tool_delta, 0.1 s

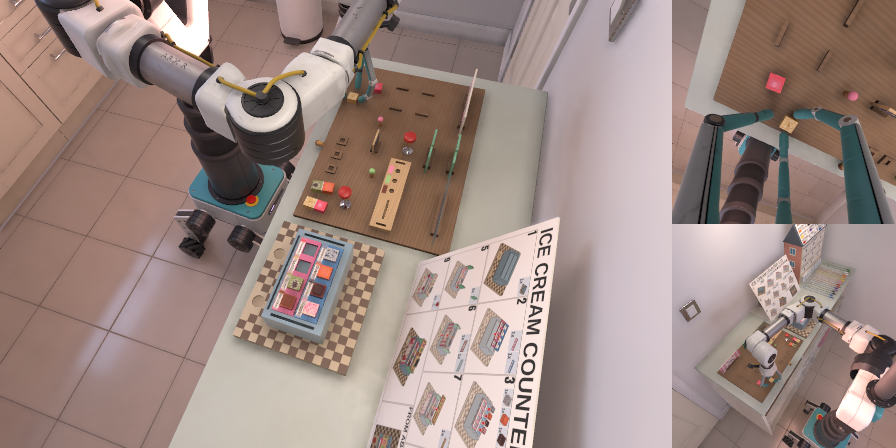R 16 728 750, 0 100 0, -34 0 -94, 36, tips 0 -25 199, 21 12 199, -21 12 199. Base. Camera 1615, -3 88 48, 100 4 0

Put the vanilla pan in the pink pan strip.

R500501500500500500499t500501500i499500500m501500500 B500500500
